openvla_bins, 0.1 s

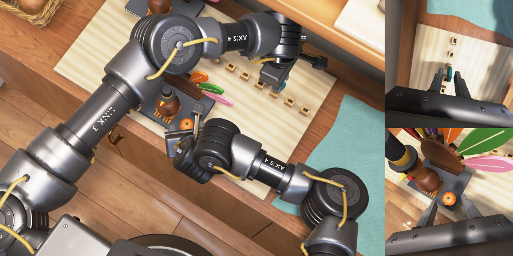R -11 1 1261, -9 -31 95, 99 -13 6, 58. L 207 -110 1265, 14 37 92, -53 81 -24, 26. Camera 1278, 1 -28 -96

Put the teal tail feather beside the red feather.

130 137 116 128 127 125 134 128 128 128 128 128 128 0
